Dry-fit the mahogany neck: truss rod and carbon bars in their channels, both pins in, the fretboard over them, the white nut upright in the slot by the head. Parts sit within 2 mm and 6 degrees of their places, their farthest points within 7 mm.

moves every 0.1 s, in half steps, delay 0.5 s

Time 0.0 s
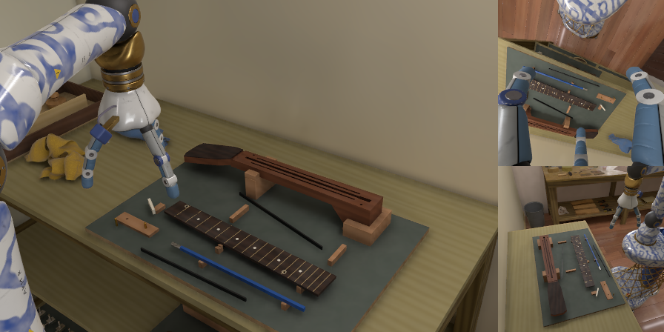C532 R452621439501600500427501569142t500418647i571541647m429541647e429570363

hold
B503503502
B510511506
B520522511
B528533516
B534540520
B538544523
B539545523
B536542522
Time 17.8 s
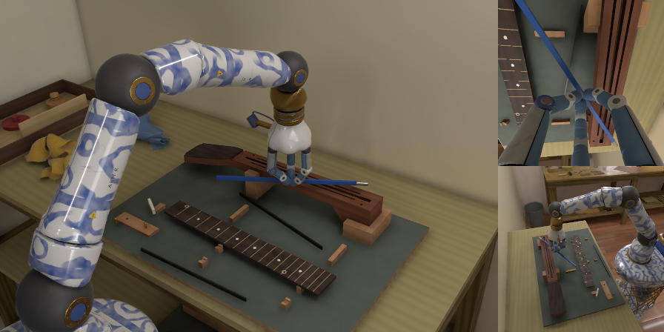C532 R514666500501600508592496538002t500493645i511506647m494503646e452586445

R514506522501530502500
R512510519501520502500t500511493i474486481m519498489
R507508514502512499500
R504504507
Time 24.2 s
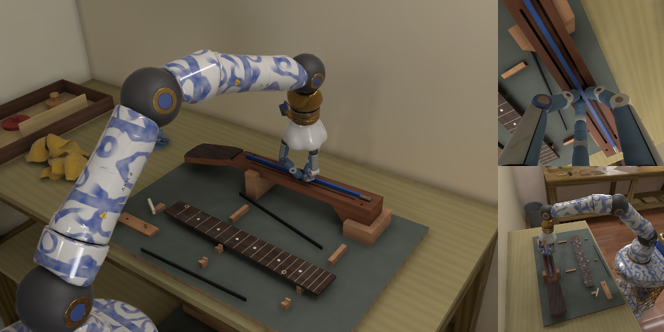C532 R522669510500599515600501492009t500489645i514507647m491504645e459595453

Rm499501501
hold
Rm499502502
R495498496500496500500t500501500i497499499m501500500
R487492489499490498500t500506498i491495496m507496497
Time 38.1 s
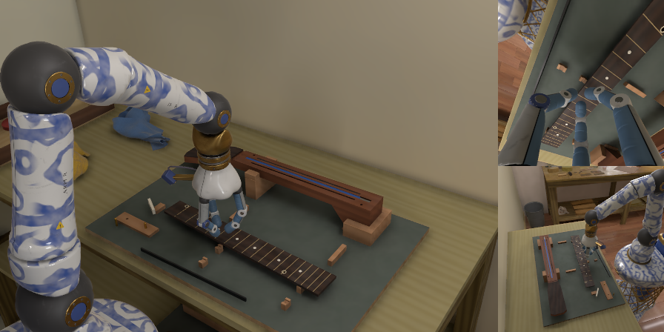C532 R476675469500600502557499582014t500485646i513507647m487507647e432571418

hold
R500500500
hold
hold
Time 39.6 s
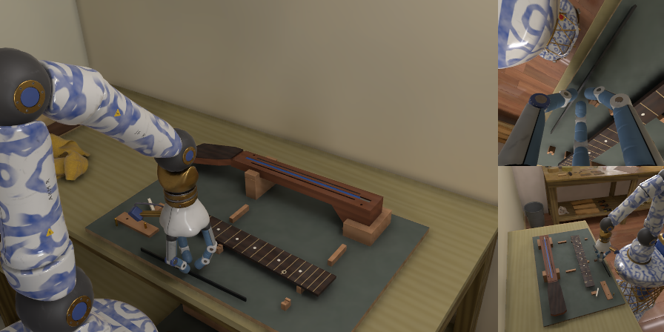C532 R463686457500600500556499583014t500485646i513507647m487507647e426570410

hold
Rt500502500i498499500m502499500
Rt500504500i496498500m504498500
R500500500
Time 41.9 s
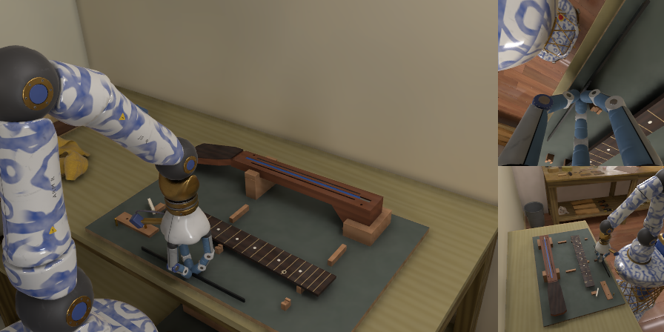C532 R463689457500600500556500583000t500489646i506504645m495503646e427570412

R574468568501500502500
R574472568501500502500
R573474566503500501500
R574474568503500501500
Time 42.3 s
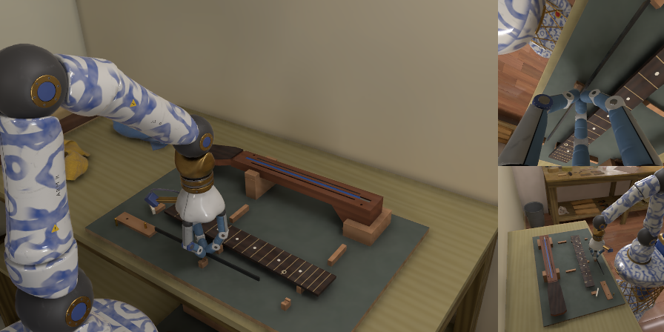C532 R472681465500600501556500583000t500489646i506504645m495503646e429571414

R574476568503500501500
R575480569503500501500e548542561
R575482569503502501500
R574484568503500501500
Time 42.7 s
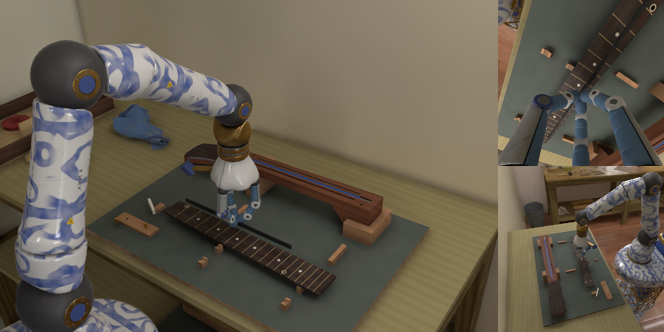C532 R488674480498600501556501583000t500489646i506504645m495503646e438574426

R569488563503500501500
R562494558
R545502542
R527508526
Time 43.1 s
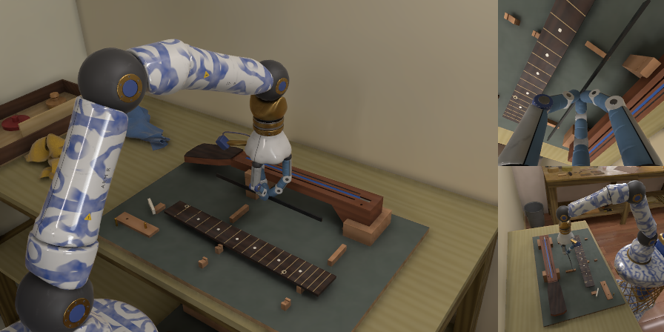C532 R504668494496600501556501583000t500489646i506504645m495503646e449582439

R513506511
R505502504503500501500
R500500500
hold
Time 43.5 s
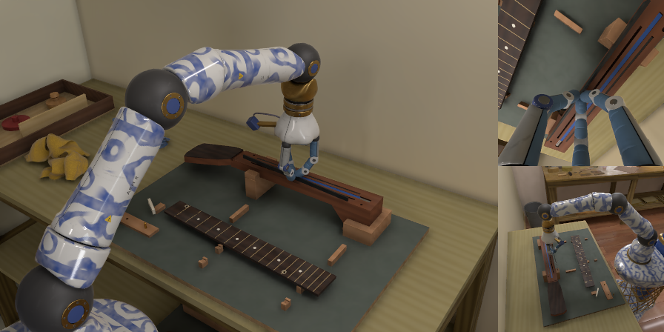C532 R517666508495600502556501583000t500489646i506504645m495503646e461595451

Rt500512494m514492491
hold
hold
R501500502501500497500
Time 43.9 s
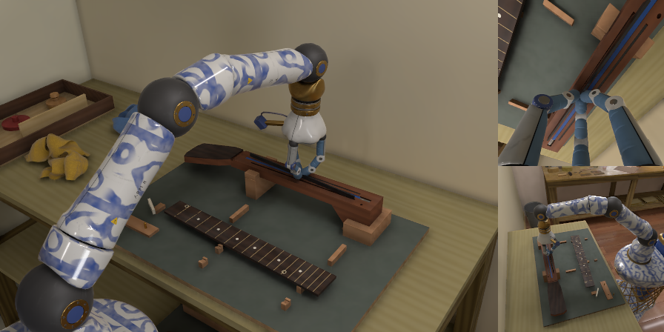C532 R520667510495600503557501582000t500489646i506504645m495503646e465600453

R502502504503498496500
R499502503503498496500
R500502500m514491490
R500502500500502500500
hold
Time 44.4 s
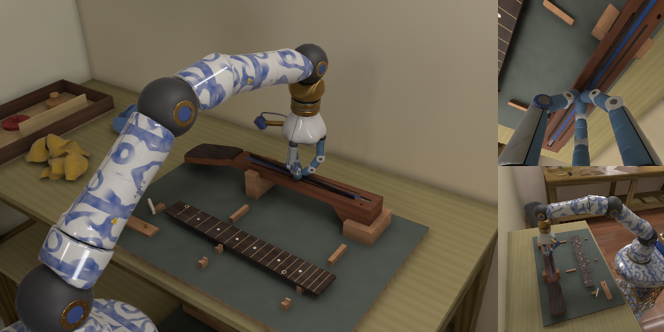C532 R520668510495600503557500582000t500489646i506504645m495503646e465600453

R500502500500502500500
hold
R500502500
R500502500500502500500
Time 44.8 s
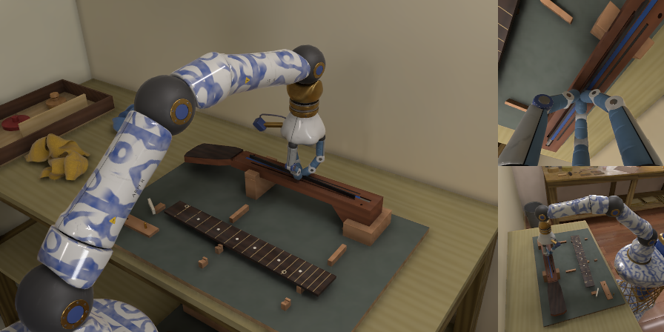C532 R520668510497600504556498583000t500489646i506504645m495503646e464599453

R502502499500500500500
R501502497
hold
R500500500
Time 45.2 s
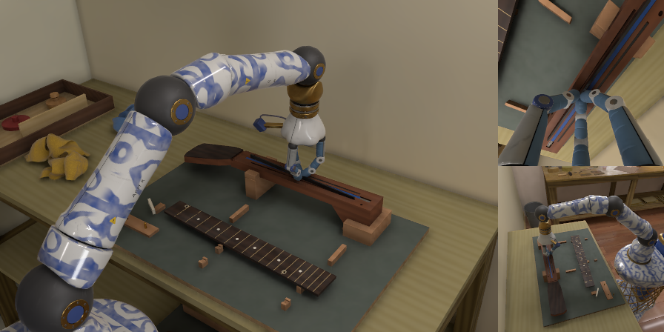C532 R520669510497600504557498582000t500489646i506504645m495503646e464599453

hold
hold
hold
Rt500506497i493496496m508496495
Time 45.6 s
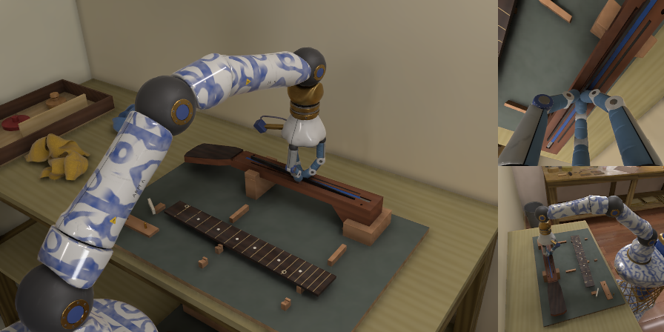C532 R520669510497600504557498582000t500489646i506504645m495503646e464599453

Rt500500501i499500500m501500500
Rt500499500i501500500m499500500
Rt500499499i501500499m499500499
Rt500498499i502501499m498501499
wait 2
Ri502501501m497502501
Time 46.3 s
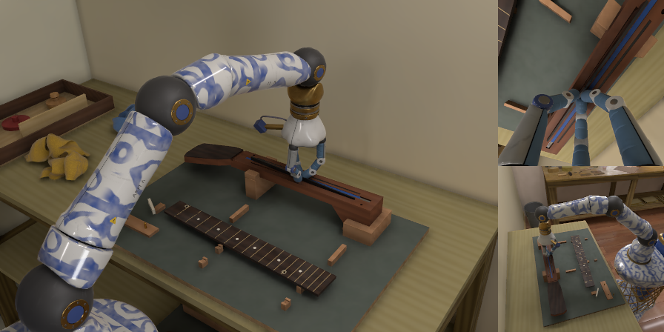C532 R520669510497600504557498582003t500488647i507505646m494504646e464599453

Ri503501501m496502501
Ri503501501
hold
hold
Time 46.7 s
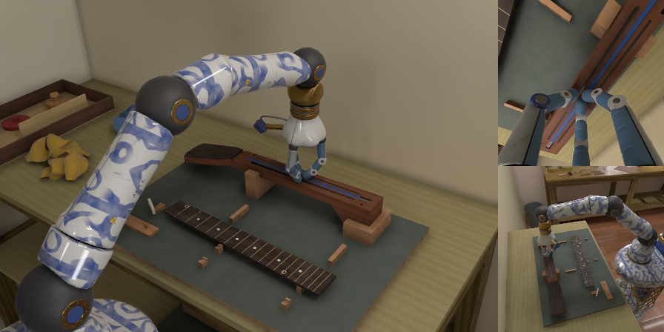C532 R520669510497600504557498582007t500486646i509506645m492505645e464599453

hold
Rm499500500
R493496499
R482486496
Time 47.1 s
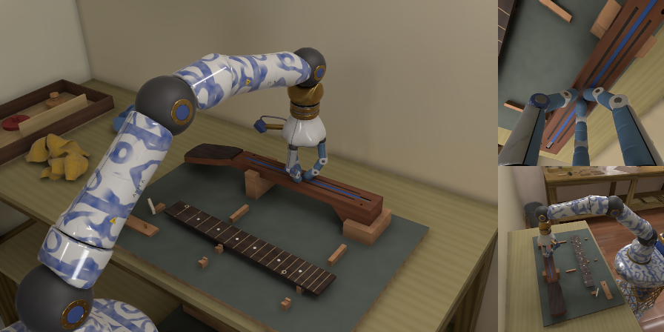C532 R520669510497600504557498582011t500486646i512507646m488507646e464599453

R458480493
R430484491499500498500
R411490490
R401496488497498499500
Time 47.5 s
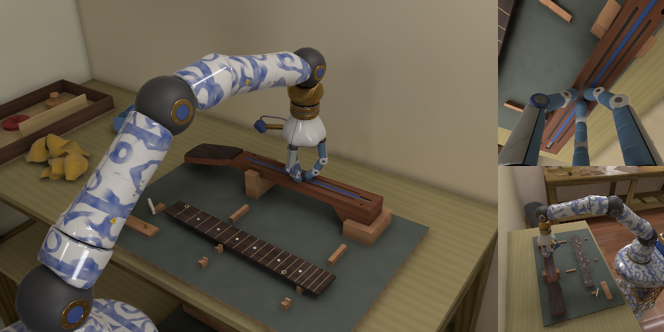C532 R520669510497600504557498582012t500486646i512507646m488507646e464599453

R398500486
R396502487
R395504489498500501500
R395508489497498499500
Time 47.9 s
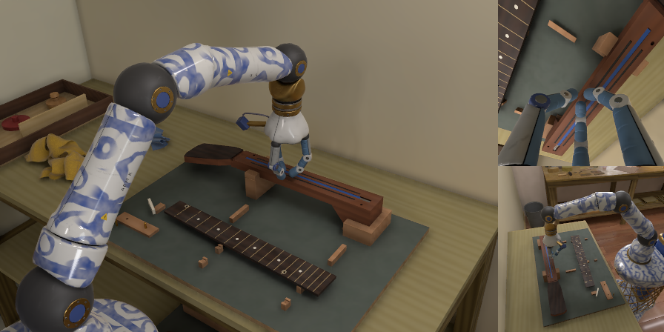C532 R509666509498600504557498582013t500486646i512507646m487507646e457592450

R395510489
R396510487
R397510488496500502500
R397512488496500500500
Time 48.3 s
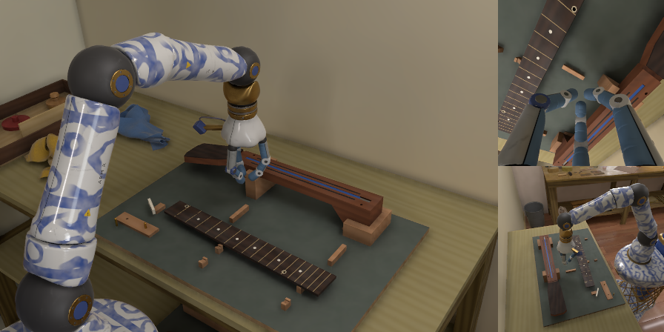C532 R487667506498600504556498583013t500486646i512507646m487507646e444582443

R397514488
R396514487
R397516488498498501500
R397520488
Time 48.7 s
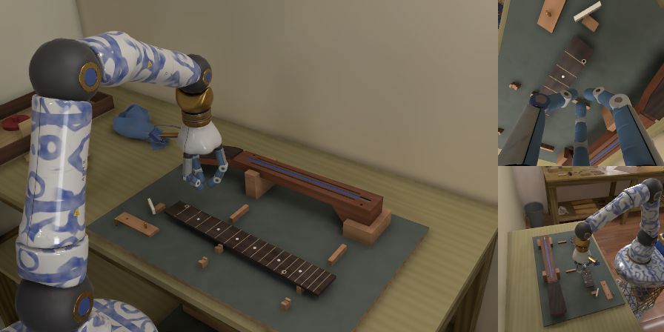C532 R465669503499600503556498583013t500486646i512507646m487507646e434576435

R402522490
R410522488498500501500
R430522491
R454520495
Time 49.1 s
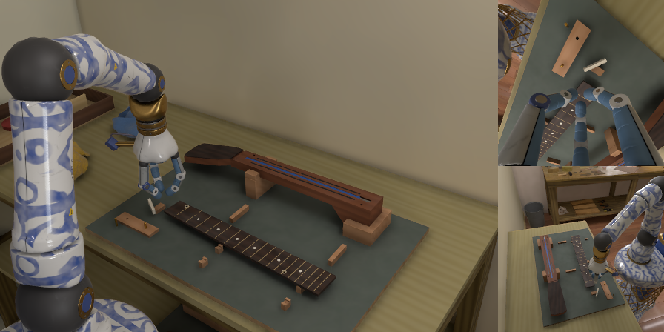C532 R442672500500600501555499583013t500486646i512507646m487507646e427574430

R477514499
R492506497500500500500
hold
R500500500
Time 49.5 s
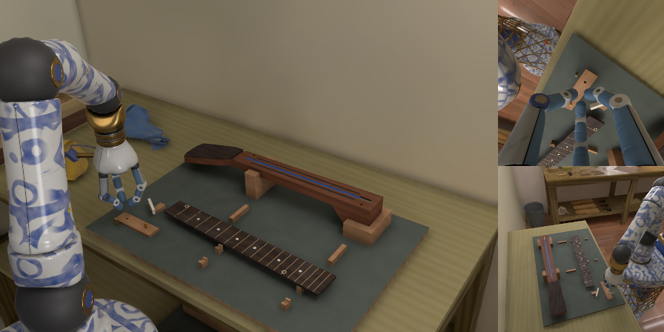C532 R422677498500600500555500584013t500486646i512507646m487507646e423573429

hold
hold
hold
hold
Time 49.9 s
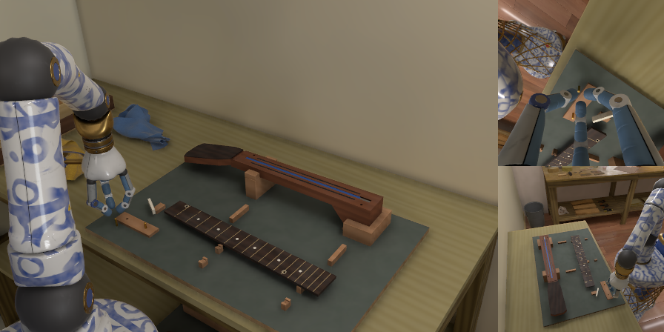C532 R418680497501600500555500584013t500486646i512507646m487507646e421574430

R502508499
R503516496
R504520495
R503520496
R502518499
R500516500
hold
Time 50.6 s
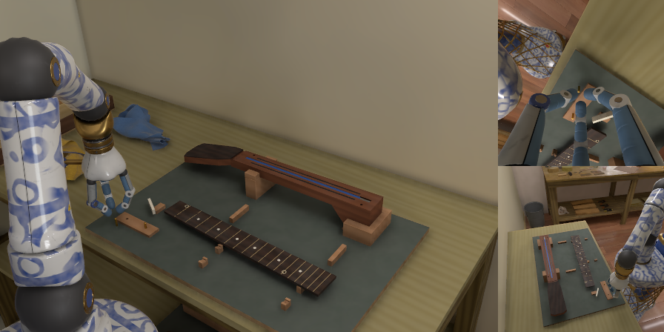C532 R418680497500600500555500584013t500486646i512507646m487507646e421574430

R500502500
hold
hold
Rt500504500i496498500m504498500
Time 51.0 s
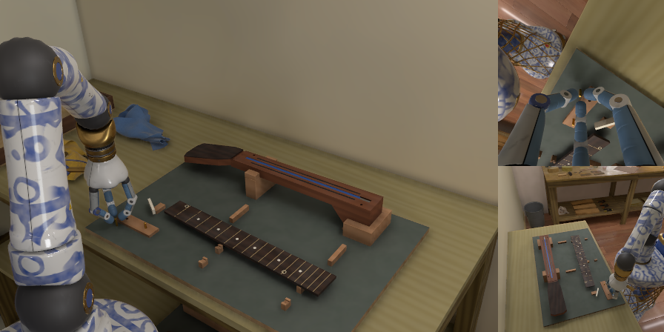C532 R419685497500600500555500584013t500486646i512507646m487507646e421574432

hold
Ri496498500m504498500
Rt500504500i496498500m504498500
Rt500504501i496498500m504498500
Rt500502501i496497500m502499500
Rt500501498i496498497m504497497
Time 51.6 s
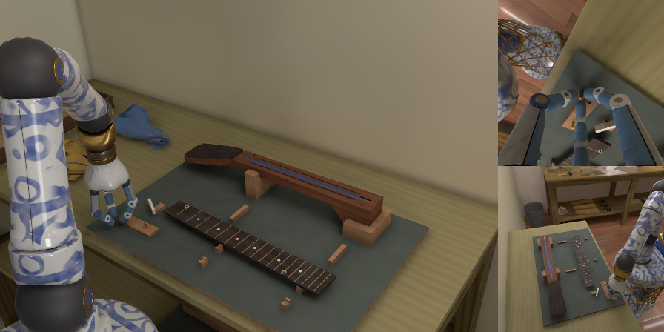C532 R419686497500600500555500584011t500487646i512506646m488507646e421575433

Rt500504496i493496495m508495495
Rm507496495
Rm506497496
hold
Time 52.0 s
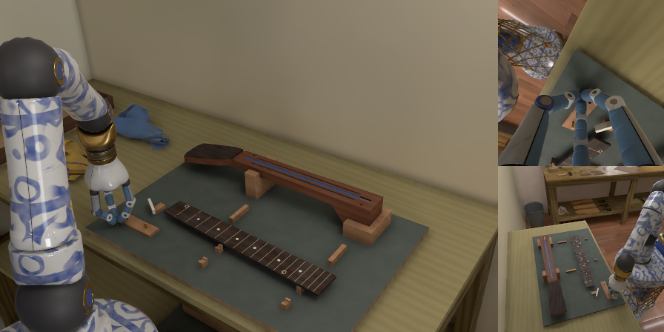C532 R419686497500600500555500584002t500491647i508505647m492505647e421575433

Rm506497497
Ri495497497
hold
hold
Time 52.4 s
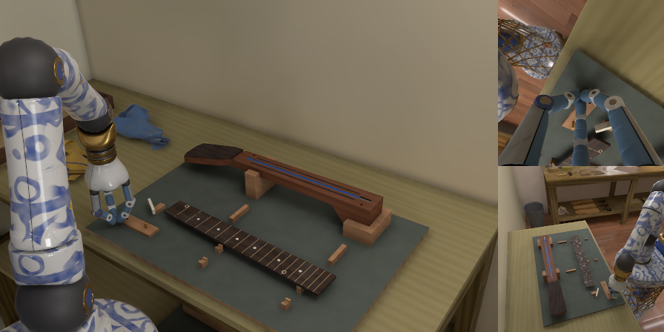C532 R419686497500600500555500584001t500491646i506504646m493504646e421575433

R500484500
R505466502
R522458511
R543458523
